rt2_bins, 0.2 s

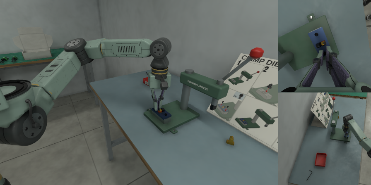R 674 -173 67, 0 0 -100, -74 67 0, 7. Base. Camera 211 -467 416, 67 58 -47, 65 -76 -1

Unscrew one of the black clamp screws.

0 128 128 128 128 127 96 227 128 128 128
